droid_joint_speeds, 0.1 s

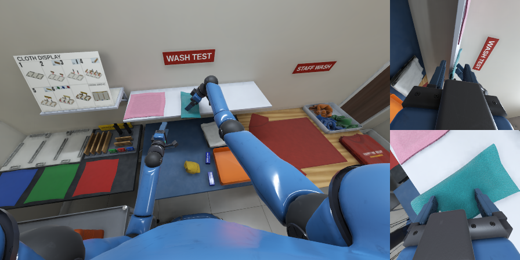R joints -5 58 43 30 -82 -59, 779 -46 1184, 25 52 -82, 90 -43 1, 92. L joints -12 -6 115 -3 -26 93, 600 115 1173, 97 -18 -14, 14 -3 99, 44. Torso joints 842. Base. Head -6 52. Camera 104 -8 1761, 61 -7 -79, -11 -99 0

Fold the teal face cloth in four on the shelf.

[0.00, 0.01, -0.02, 0.00, 0.01, -0.01, 0.02, -0.09, 0.05, -0.10, -0.21, 0.09, 0.20, 0.54, 0.000, 0.000, 0.000, 0.00, 0.00, 0.00]
